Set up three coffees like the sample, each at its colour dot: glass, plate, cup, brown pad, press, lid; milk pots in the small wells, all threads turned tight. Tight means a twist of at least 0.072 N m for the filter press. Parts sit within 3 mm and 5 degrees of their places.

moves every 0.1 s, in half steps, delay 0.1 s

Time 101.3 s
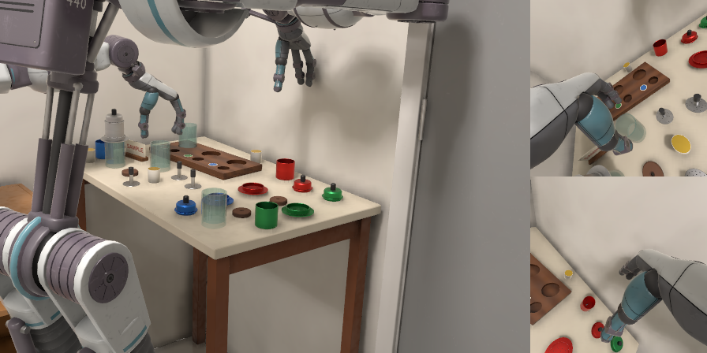C517 R517574700500600500551500586119t521486652i530630654m506630655e570509581 L428615721500600500423500437084t521494654i534390655m509390655e318570635

hold
hold
L500512500t500498500i500501500m500504500
L500526500t500496500i500502500m500505500
L500538500i500503500m500505500
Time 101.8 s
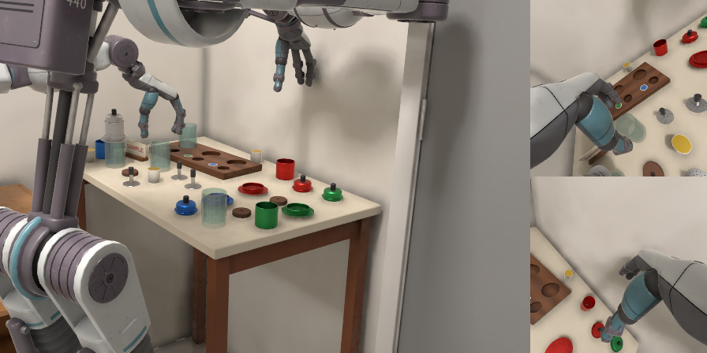C517 R517574700500600500551500586119t521486652i530630654m506630655e570509581 L428616721500600500423500437082t522494653i534391655m509392655e319571635

L500538502500502500500t500496500m500505500
L500534502t500496500i500503500m500505500
L500530500i500503500m500505500
L500522500t500497500m500505500
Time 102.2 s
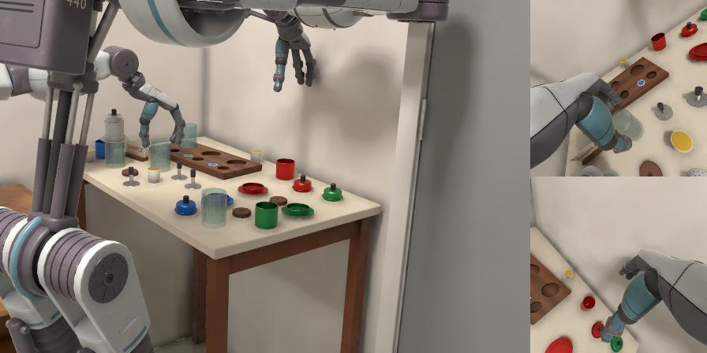C517 R517574700500600500551500586119t521486652i530630654m506630655e570509581 L428623721500600500422500437073t522489654i534394655m509398655e320573633

L500514500t500496500i500503500m500505500
Li500503500m500506500
L498502500t500496500i500504500m500506500
Lt500496500i500504500m500506500
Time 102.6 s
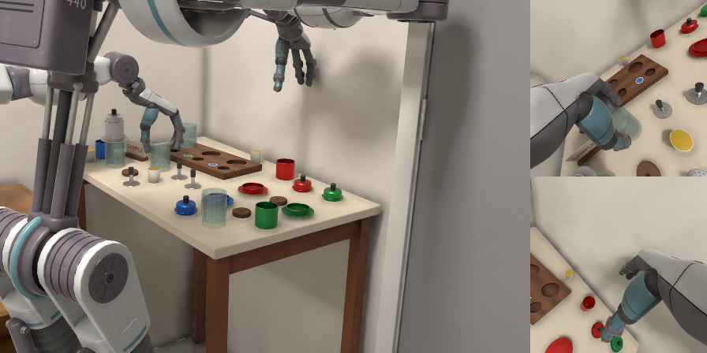C517 R517574700500600500551500586119t521486652i530630654m506630655e570509581 L428626721500600500422500437065t522485653i534397655m509403655e320573633

Lt500496500i500504500m500506500
Lt500496500i500505500m500506500
Lt500501500i500505500m500502500
Li500506499m500500499
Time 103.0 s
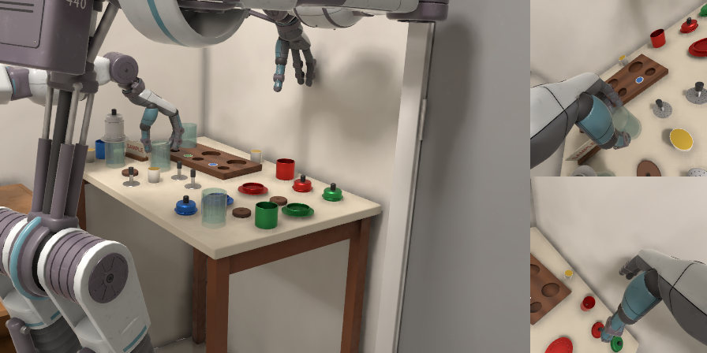C517 R517574700500600500551500586119t521486652i530630654m506630655e570509581 L428626721500600500422500437056t522483654i534402655m509410655e320573633

Li500506499
Li500506500
hold
Lt500498500i500499500
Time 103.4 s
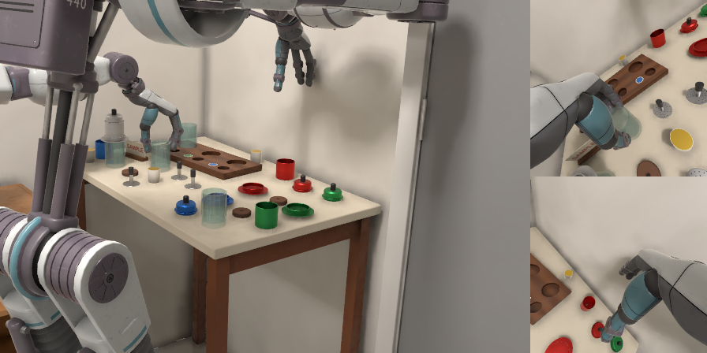C517 R517574700500600500551500586119t521486652i530630654m506630655e570509581 L428626721500600500422500437054t522484654i534409654m509409654e320573633

Lt500493499i500501499m500502499
Lt500489499i500503499m500504499
Lt500487499i499505499m500505499
hold
Lt501488499i499507499m500507499
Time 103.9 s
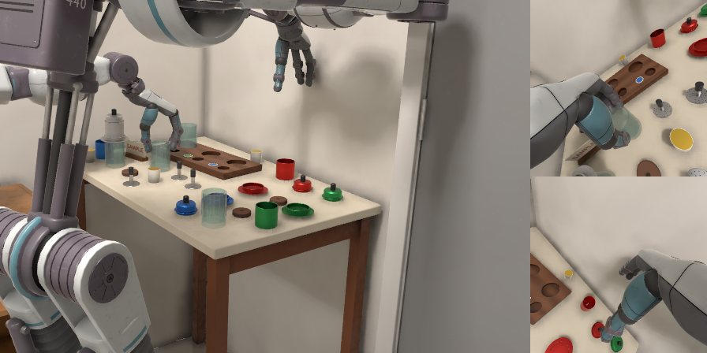C517 R517574700500600500551500586119t521486652i530630654m506630655e570509581 L428626721500600500422500437051t521481653i534409654m509410654e320573633

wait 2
L502486500
L505470505
L525448521
L546438539
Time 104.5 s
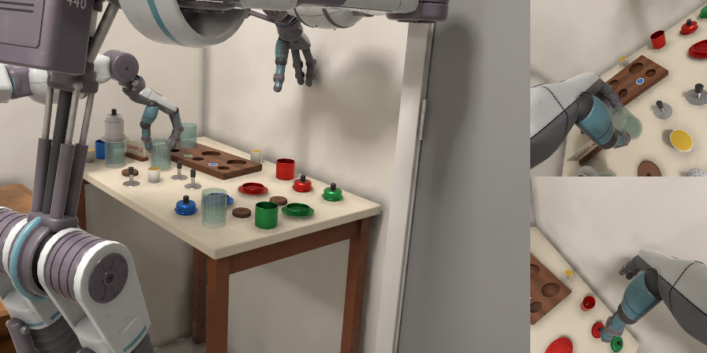C517 R517574700500600500551500586119t521486652i530630654m506630655e570509581 L428623722500600500422500437050t522481653i534410654m509411654e320573633

L569452555
L581476568
L589496571
L588500575
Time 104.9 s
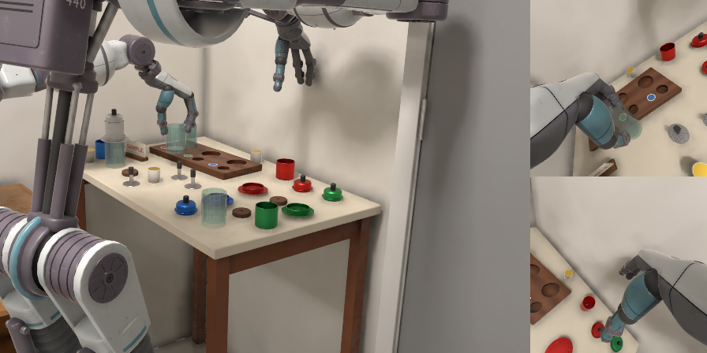C517 R517574700500600500551500586119t521486652i530630654m506630655e570509581 L442614733500600499422500437050t522481653i534410654m509411655e339574646

L585504570502498500500
L578504565
L560504550
L541502534
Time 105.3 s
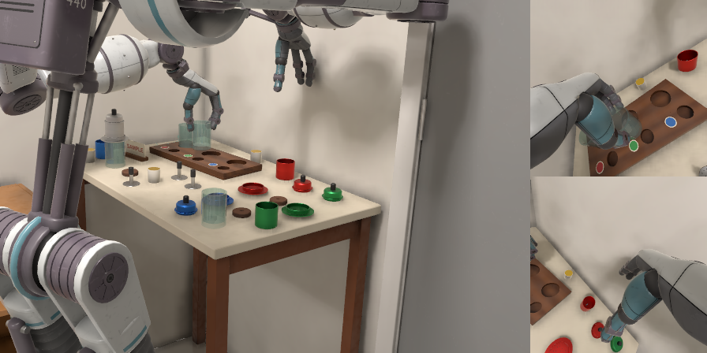C517 R517574700500600500551500586119t521486652i530630654m506630655e570509581 L457615746500600499422499437050t522481653i534410654m509411655e355574653

L520502516
hold
hold
hold
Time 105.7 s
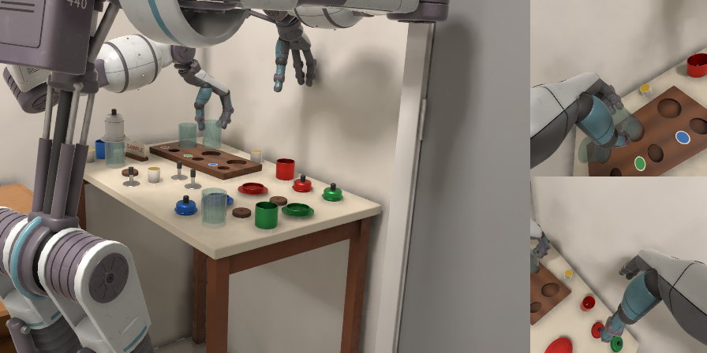C517 R517574700500600500551500586119t521486652i530630654m506630655e570509581 L462615751500600499423500437050t522481653i534410654m509411655e363574655

hold
hold
L500500500
L500500500
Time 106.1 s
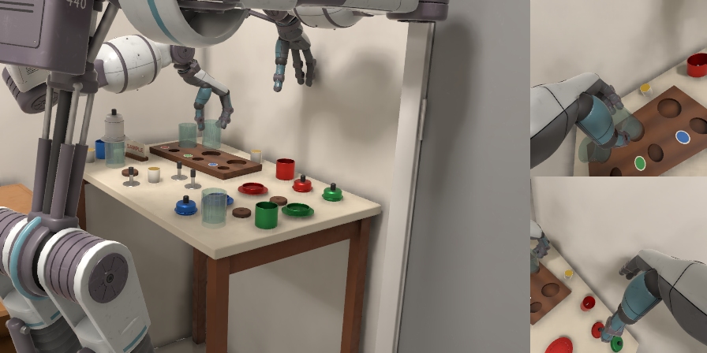C517 R517574700500600500551500586119t521486652i530630654m506630655e570509581 L462615751500600500423500437050t522481653i534410654m509411655e362574655

hold
hold
L502508498502500500500
L500516498
L500522498502500500500
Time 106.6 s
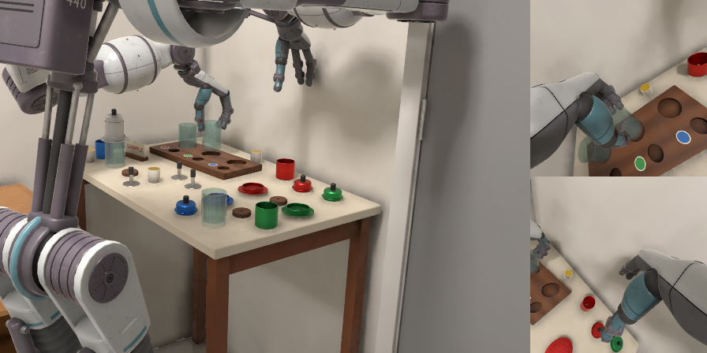C517 R517574700500600500551500586119t521486652i530630654m506630655e570509581 L462616750500600501423500437050t522481653i534410654m509411655e362574655

L500520502502500500500
L500518500
L498514500
L498512500
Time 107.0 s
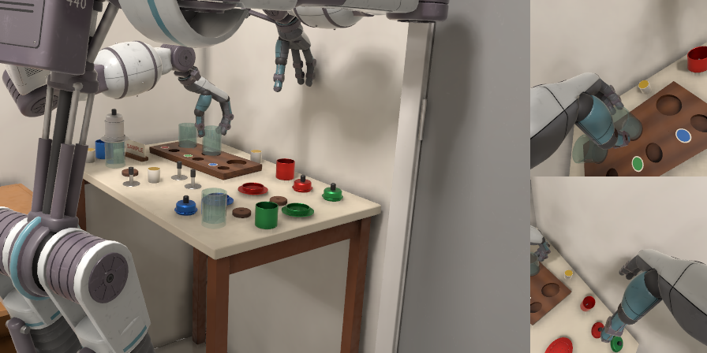C517 R517574700500600500551500586119t521486652i530630654m506630655e570509581 L462621750500600501423500437050t522481653i534410654m509411655e363576653

L500512500
L500514500
L500512500
hold
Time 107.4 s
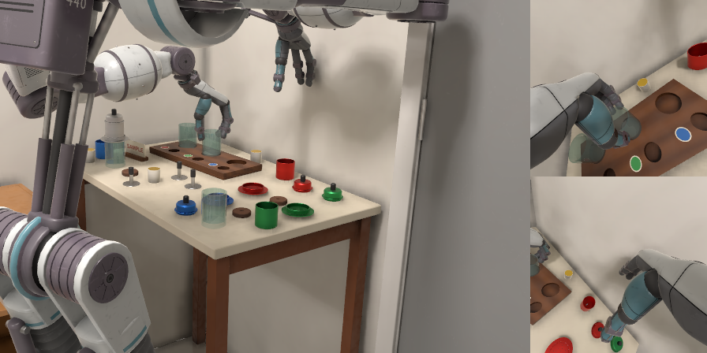C517 R517574700500600500551500586119t521486652i530630654m506630655e570509581 L462623751500600501423501437050t522481653i534410654m509411655e363576653

L500502500
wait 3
Ri501500500
Ri502500500m502500500
Ri503500500m503500500
hold
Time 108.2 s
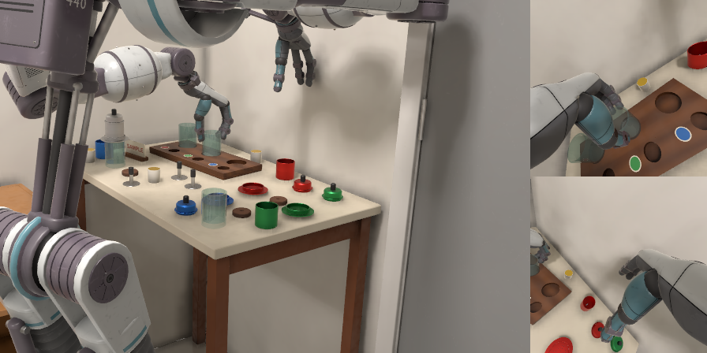C517 R517574700500600500551500586119t521486652i531629654m506630655e570509581 L462624750500600501423501437050t522481653i534410654m509411654e363577653

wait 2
Ri501500500
hold
R498494498t500503501i500494501m500497500 L500502500t500494500i500503500m500504499
R495484493500498500500t500506501i500490501m500493500 L500502500500498500500t499500500i500501500m500501500
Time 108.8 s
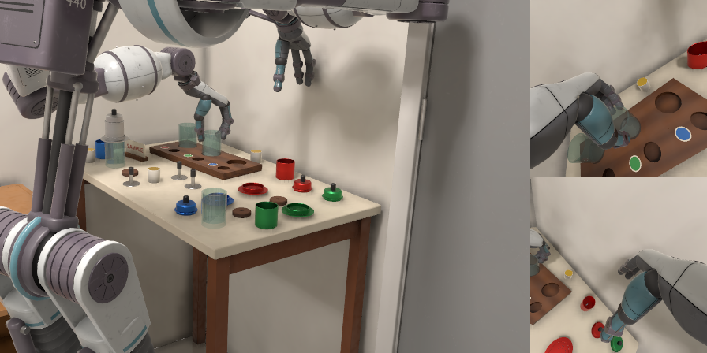C517 R517574700500600500551500586119t521487652i534628654m509630654e570509581 L462624750500600501423501437051t522481653i534410654m509411654e363577653

R486486475500490500500t500509501i500488500m500490500 Lt500501500i500499500m500499500
R471506448500478500500t500511501i500489500m500489500
R461530424500468500500t500511500i500496500m500489500e533510451 Lt500501500i500498500m500498500
R455542415500464500500t500510500i500495500m500490500e534514445
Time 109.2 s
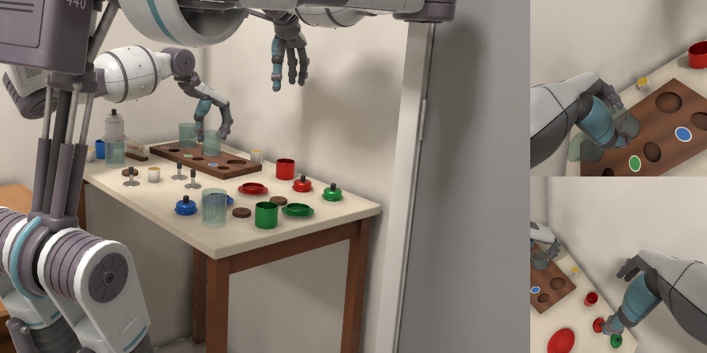C517 R513574693500600500542500591099t522498654i533614655m509619654e572509578 L462624751500600501423501436054t522483654i534409654m509410655e363577653

R456544415500464500500t500503500i500496500m500495500e532516445 L500496500t500505500i500494500m500494500
R455548415498462502500i501500500m501500500e528522446 L500496500t500506500i500490500m500488500
R455550415498462502500t500507500i500497500m500497500e526522448 L500490500t500506500i500490500m500488500
R453550414498462502500t500501500i500499500m500498500e523522449 L500478502t500503500
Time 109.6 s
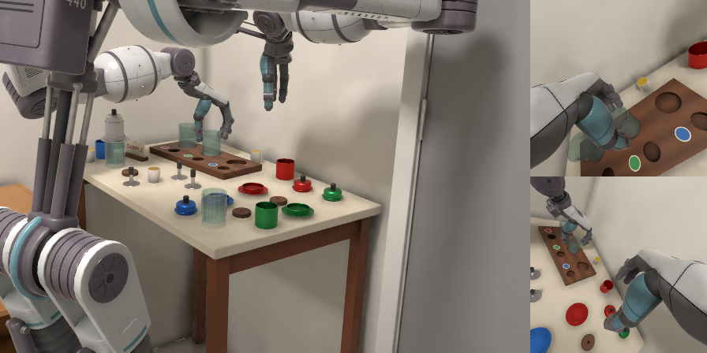C517 R504583675501600500517499599089t522503654i534612655m509612654e579513567 L462624750500600501423501436067t521488654i534401655m509401655e363577653

R453550414500462502500m500499500e521522453 L485462503t500500499i500497500
R453550412500462502500t500499500m501500500e520520455 L461446503t500498500
R453550412498462502500m501500500e518520457 L436440507
R453548414498464502500m500499500e513518460 L417448507
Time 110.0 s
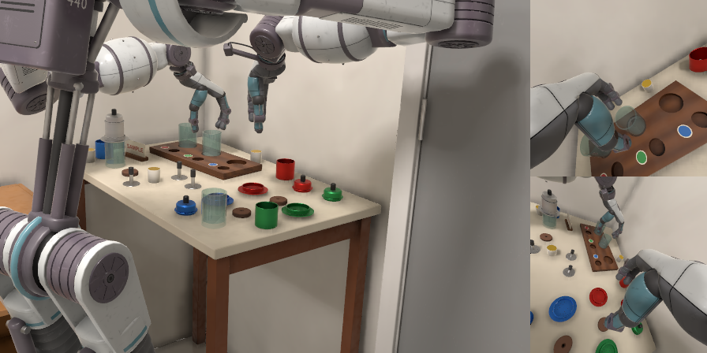C517 R494594656501600500487500599084t522506654i534610655m510610654e584518555 L456614751499600502423501436072t521488653i534397655m509396655e356573654

R454548416500464502500m499500500e511516463 L407458510
R453550414498462502500 L403466509
R455550415498462500500 L405470507498502500500
R454548416500462500500 L409466510
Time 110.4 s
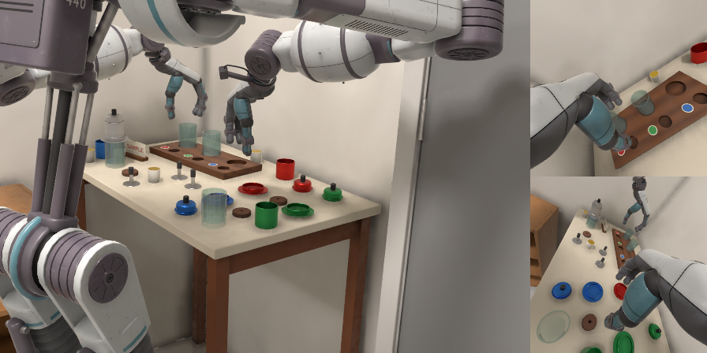C517 R484604638501600500462500593084t522506654i534610655m509610654e586522549 L437606753500600502423501436071t521488654i534396655m509396655e342569652

R456548417500464502500e504514478 L423472508
R456546419498464502500e502508486 L446482505
R464538430498470502500e501506492 L469490504
R474528451498478502500 L487498502
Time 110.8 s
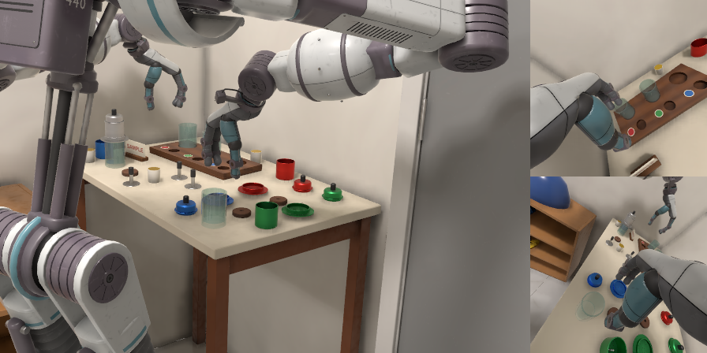C517 R477612624500600501443500582084t522506654i534610655m509610654e587524545 L425601753500600502423501437071t521488654i534396655m509396655e335565650

R487518473498488502500 L498502502500500502500
R494506491
hold
hold
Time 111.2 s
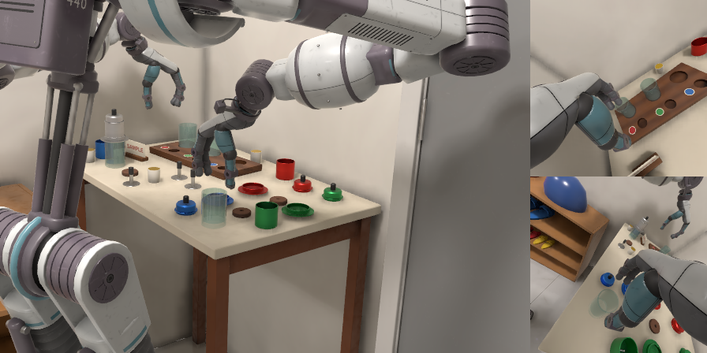C517 R474615618500600500437500577084t522506654i534610655m509610654e587525545 L424601754500600502423501437071t521488654i534396655m509396655e334565650

hold
R498504498i500498500m500498500
R497508495t500504500i500495500m500495500
R495516495i500495500
R497522495i500495500m500495500
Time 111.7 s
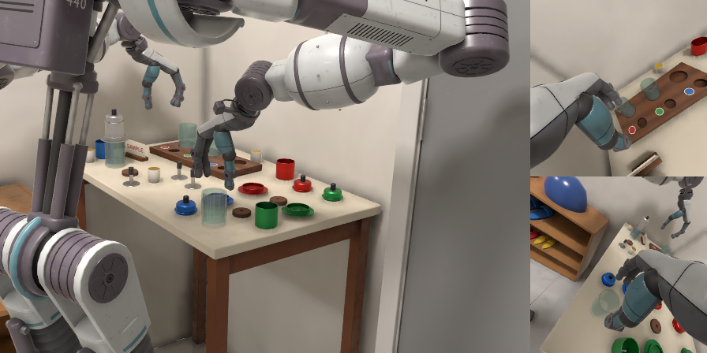C517 R474616618500600500437500578082t522506654i534608655m509608654e587526545 L424601754500600502423501437071t521488654i534396655m509396655e334565650

R499530496500500498500t500503500i500495500m500495500
R498534498t500503500i500495500m500495500
R498536500t500503500i500495500m501495500
R500532500t500504500i500495500m501495500
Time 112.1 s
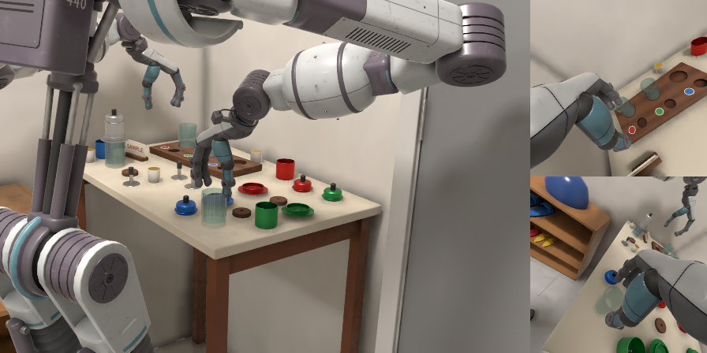C517 R473621617500600500437501578071t522511654i534602655m509602655e586530545 L424601754500600502423501437071t521488654i534396655m509396655e334565650

R500524500t500504500i500495500m500495500
R500514500t500504500i500495500m500495500
Rt500504500i500495500m500495500
Rt500504500i500495500m500495500
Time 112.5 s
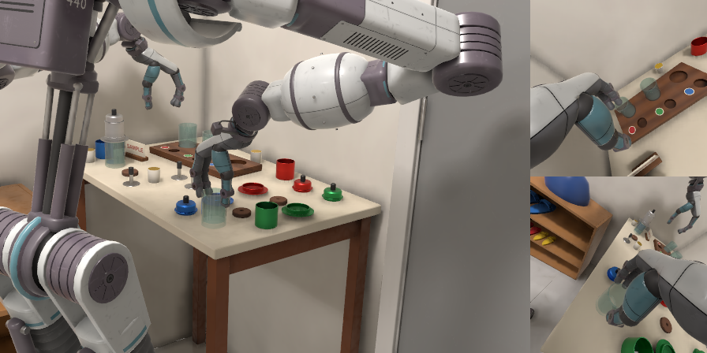C517 R473626617500600500437500578059t522516654i533595655m509595655e585534544 L424601754500600502423501437071t521488654i534396655m509396655e334565650

Rt500504500i500495500m500495500
Rt500505500i500495500m500495500
Rt500499500i501500500m500495500
Rt500504500i500499500m500499500
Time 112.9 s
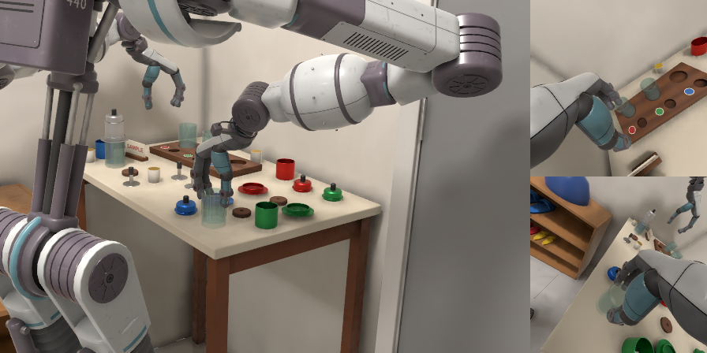C517 R473626617500600500437500578052t522518654i534591655m509590655e585534544 L424601754500600502423501437071t521488654i534396655m509396655e334565650

Rt500509499i499497499m500498499
Rt500514498i499494499m500496498
hold
Rt501513498i500493499m500493498
hold
R500492502e502490502
R500478502i499493499e503480505
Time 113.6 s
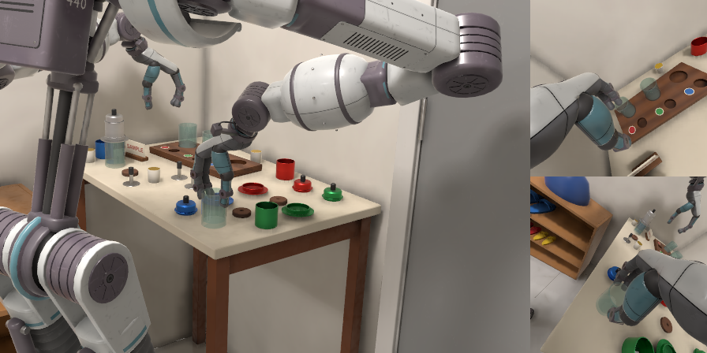C517 R473626617500600500437500578050t522520653i534590655m509590654e585534544 L424601754500600502423501437071t521488654i534396655m509396655e334565650

R501458518500504500500e504472511
R505442541500512500500e500470522
R507442572500520500500e493474537
R509458595500526500500e485488550
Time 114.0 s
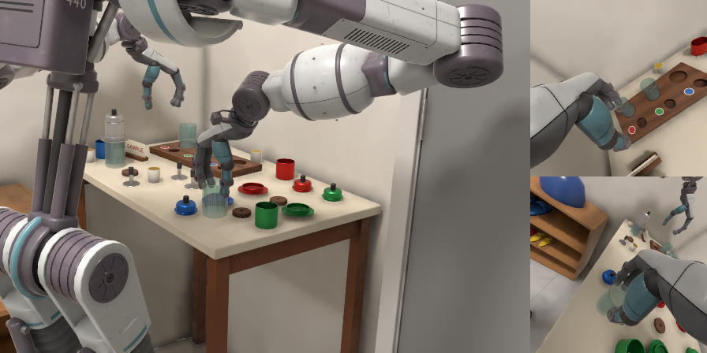C517 R473619621500600500440500580050t522519653i534590655m509590654e585530546 L424601754499600502423501437071t521488654i534396655m509396655e334565650

R509480607500528500500e476506557
R510494612500530500500e471516560
R512500614502530500500e467518559 L500498500
R512502614502530500500e465520561
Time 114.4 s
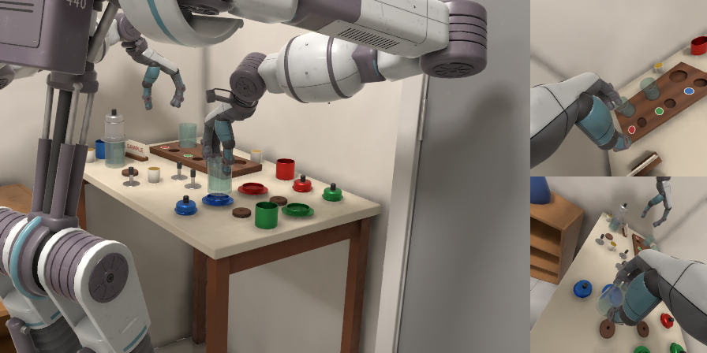C517 R475614641500600499456501590050t522519653i534590655m509590654e581529557 L424601754499600502423501437071t521488654i534396655m509396655e334565650

R510502614502530498500e461520560
R510502614502530498500e458520562
R510502614502530498500e454516561
R512504614502530500500e452518562
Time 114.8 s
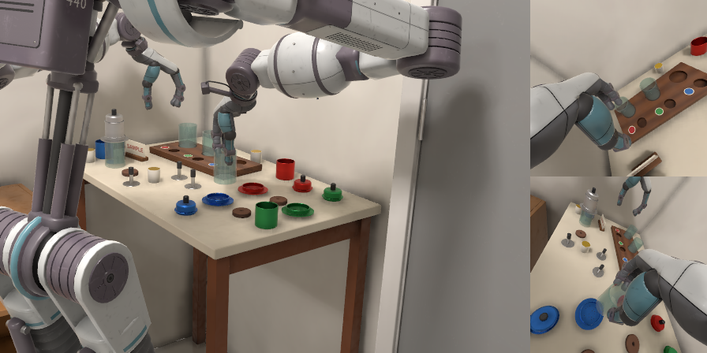C517 R477614664500600499475501597050t522519653i534590655m509590654e573532570 L424601754499600502423501437071t521488654i534396655m509396655e334564650

R512502614502532498500e448516564
R512502614502532498500e444514563
R510502614502530498500e440512564
R510500614502530498500e436510564
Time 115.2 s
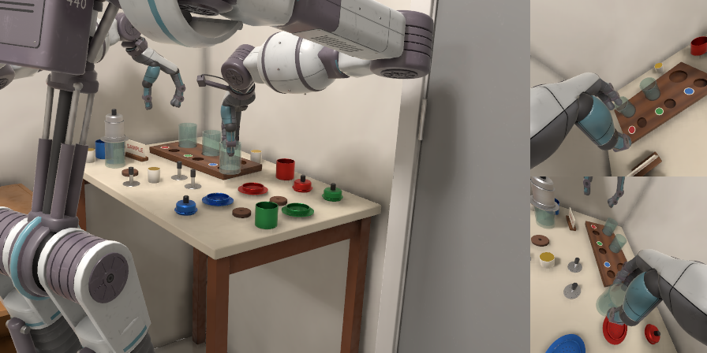C517 R479615687500600499497501600050t522519653i534590655m509590654e563535583 L424601754499600502423500437071t521488654i534396655m509396655e334565650

R510504612502530498500e431512565
R510504614502530498500e425510564
R512502612502530498500e420506563
R511502608502530498500e416504562
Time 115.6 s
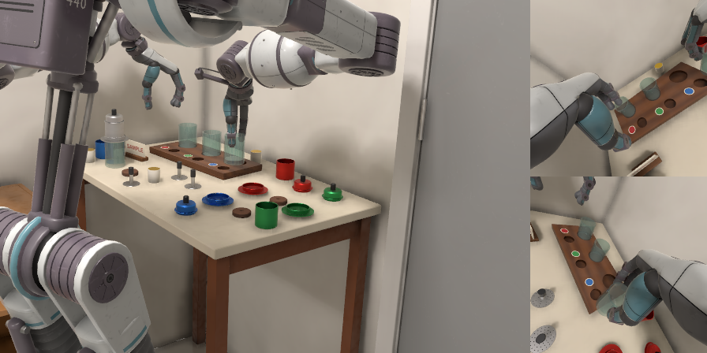C517 R481615710499600499517501598050t522519653i534590655m509590654e549537596 L424601754499600502423501437071t521488654i534396655m509396655e334565650

R510502591502524498500e424502551
R506502566503518496500
R505500538503510496500
hold
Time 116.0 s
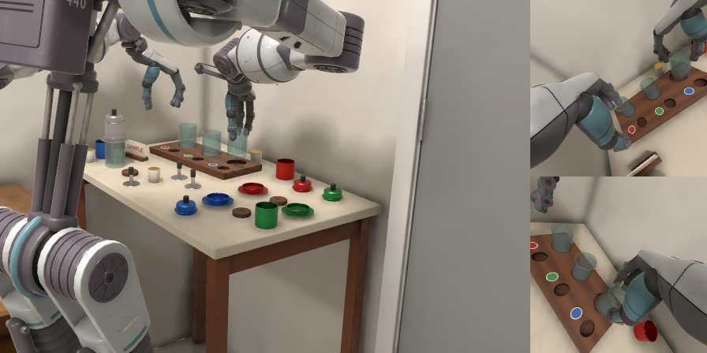C517 R482615728499600498534502594050t522519653i534590655m509590654e533537606 L424601754499600502423501437071t521488654i534396655m509396655e334565650

hold
hold
R502498500502500500500
R500502500
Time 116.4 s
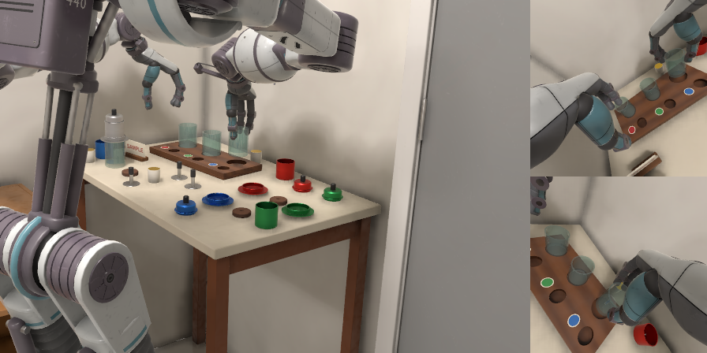C517 R482615730500600500536500593050t522519653i534590655m509590654e532537607 L424601754499600502423501437071t521488654i534396655m509396655e334564650

R498510498502500500500
R497518495502500500500
R497522493
R499522496502500500500
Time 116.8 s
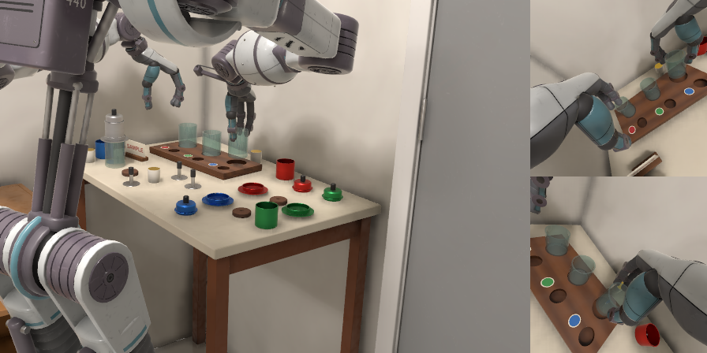C517 R482617730500600501536499593050t522519653i534590655m509590654e532539607 L424601754500600502423501437071t521488654i534396655m509396655e334564650

R500518498
R500514500
R500512500
R500514500
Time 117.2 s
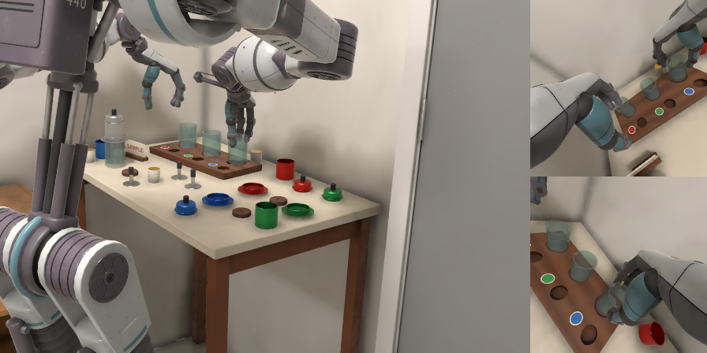C517 R482621729499600502536499593050t522519653i534590655m509590654e531541606 L424601754500600502423501437071t521488654i534396655m509396655e334565650

R502516500
R502518500
hold
hold
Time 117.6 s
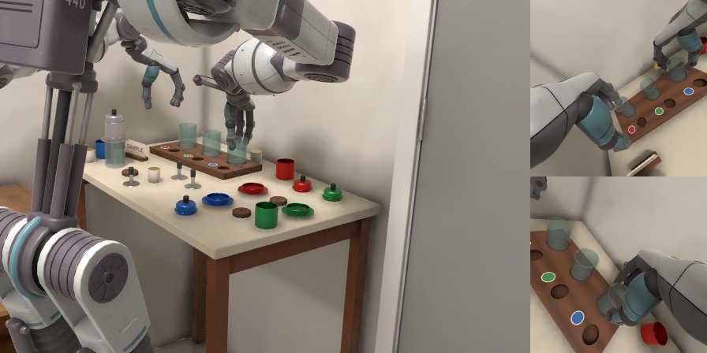C517 R482624729499600501536499593050t522519653i534589655m509589654e530543606 L424602754499600501423501437071t521488654i534396655m509396655e334565650

hold
hold
hold
Lt500501500i499498501m500501500
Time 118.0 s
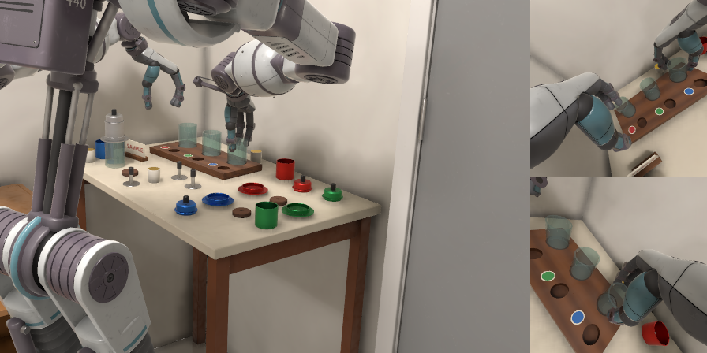C517 R482624729499600501536499593050t522519653i534589655m509589654e530543606 L424601754500600502423501437071t521488654i534396655m509396655e334564650

Lt500507500i497492501m499515495
Lt500516501i493483501m498536477
Lt500522499i492480499m499543455
Lt500519498i492483497m500533452
Li494492497m501515466
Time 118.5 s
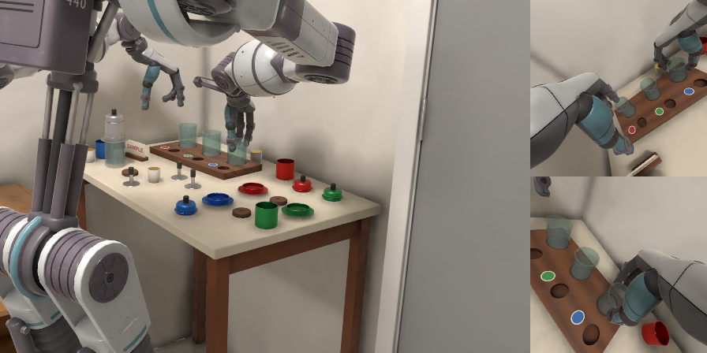C517 R482624729499600501536499593050t522519653i534589655m509589654e530543606 L424601754500600502423501437077t521503654i528379656m507431631e334564650

hold
Lm501502492
Lm500500495
hold
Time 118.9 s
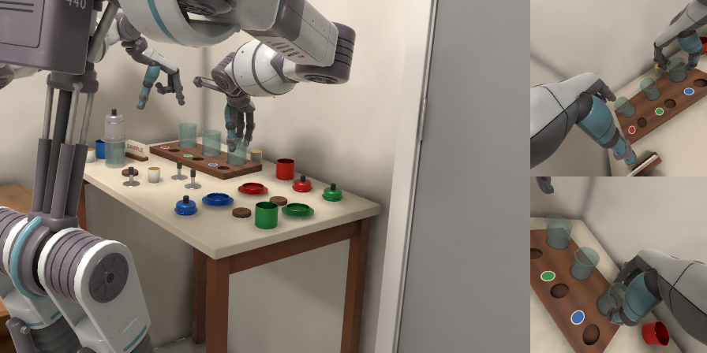C517 R482624729499600501536499593050t522519653i534589655m509589654e530543606 L424601754500600502423501437083t521513652i522375654m508446597e334564650

R500502500t500507500i500497500m500497500 Lt500493501i499504500m500499498
R500502500500498500500t501500500i500499500m500499500e504494503 Lt500489501i499507500
Rt500499500i500501500m500501500e504494501 Lt500487501i500509500
Lt500488500i500508499
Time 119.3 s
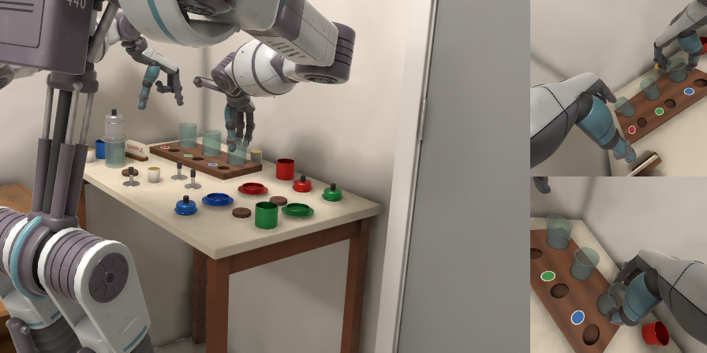C517 R482624729499600501535499594051t522518653i534590655m509589655e530543606 L424601754500600502423501437074t521507653i521380656m508445593e334565650

R500500500t500499500i500501500m500501500 Lt500489500i500508499
Ri500501500m500501500 Lt500489500i500509500
R500498500t500495500i500506500m500506500 L502494498t500489500i500510500
R500496500t499493500i499513500m500512500 L505482493500502500500t500496500i500505500
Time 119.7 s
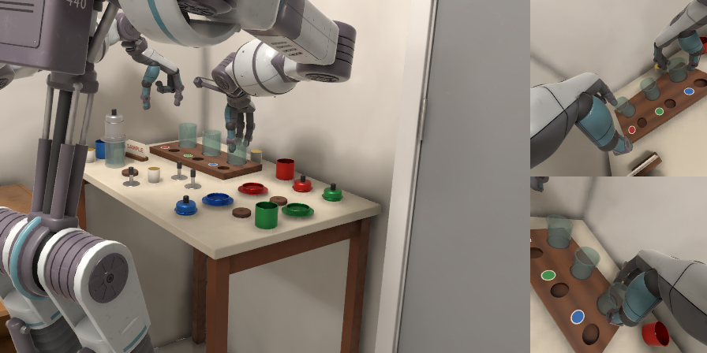C517 R482624729499600501535499594054t522516653i534591655m509591654e531542606 L424601754500600502423501437054t521493653i521391655m508445593e334565650

R500488500m500512500 L521480475500510500500t500497500i500504500
R502474498t499497500 L545494451500520500500t500501500i500501500
R508454487t500501500i500502500 L565516431498528500500t500497500i500504500m500500499
R520434469500498500500t500502500e552464481 L573526420498530500500t500499500i500501500m500501500e513516494
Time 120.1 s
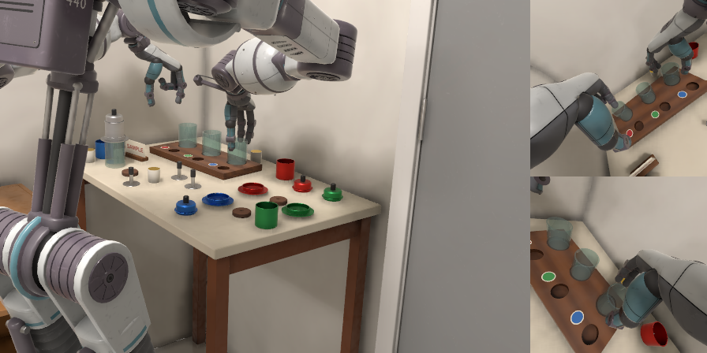C517 R482622729499600502535499594073t522510653i533604655m510603655e531541606 L428599749500600502419501442046t521487653i521398655m508445593e334565650

R534426447e575458465 L576530418498532500500
R548434427e589462449 L576530416498532500500t500495500i500505500m500500499
R554454412498498502500e593474436 L576534416498532500500t500499500i500501500m500499500
R558466407498496502500e592478427 L575532420498532500500t500497500i500503500
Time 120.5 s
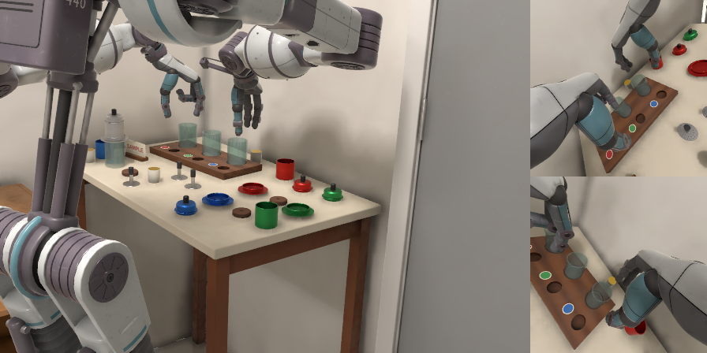C517 R488608720500600502534498594072t522512653i534604655m510604654e545534599 L444605733500600501408500461042t521486653i521400655m508446593e337568649

R560468407e587478422 L575530420498532500500t500501500i500498500m500500501
R560470405498496500500e582480419 L573532420498532500500
R560472403e578478417 L576532418498532500500
R560472403496496501500e573476414 L575530420498532500500
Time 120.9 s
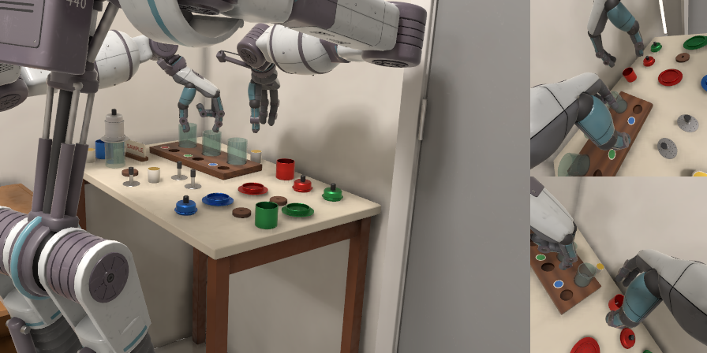C517 R500602702500600502532498595072t522512653i534604655m510604654e563530584 L459611717500600501402500482041t521484653i521401655m508445593e344574648

R560472403e567476411 L575530420498532500500
R562470406498496500500e563474408 L573530420498532500500
R560472405e558474403 L574534418498532500500t500499500
R560472403e555474400 L574534418498532500500
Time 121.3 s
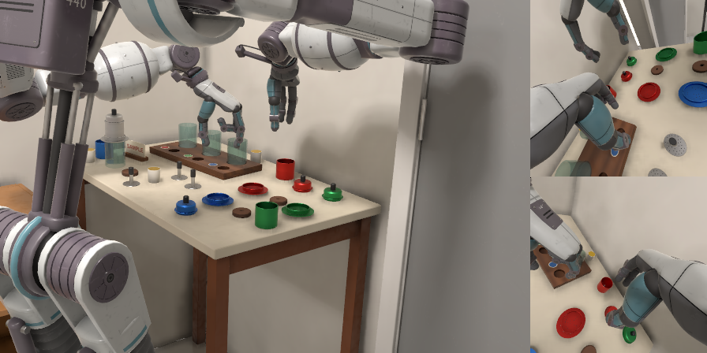C517 R512596683500600502530498596072t522512653i534604655m510604654e577525566 L474617701500600500400500505041t521485653i521400655m508445593e353579648

R560470403496498501500e549472397 L573528422500532500500
R560474403496496501500e544474392 L571532423500530500500
R560472405e538472389 L560524436500526500500
R562468406498496500500e535470386 L543516455498518500500
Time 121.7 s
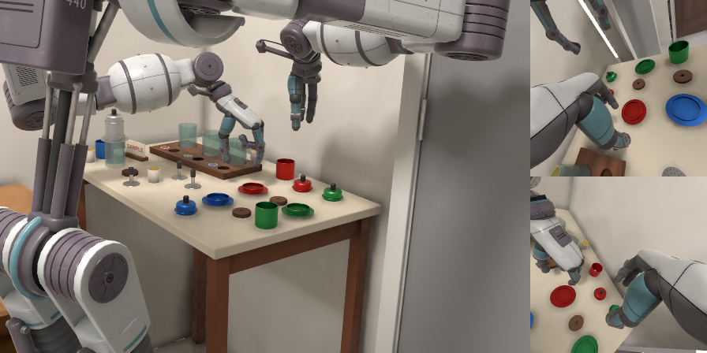C517 R524590663500600501528499596072t522512653i534604655m510604654e588521545 L489624685500600500404500527041t521484653i521400655m508445593e365583647

R560472403e529470383 L523512474498510500500
R560474403e522472380
R558468407498498502500e514470379 L502496498
R557470411498496500500e507472381
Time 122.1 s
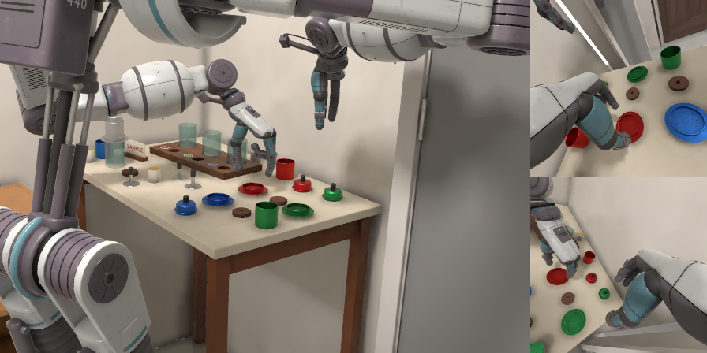C517 R538583642500600501526499597072t522512653i534604655m510604654e594513515 L496626678500600500406500535041t521484653i521400655m508445593e370584647

R546478423e504478401
R534484445e501484429
R519492471
R508496491
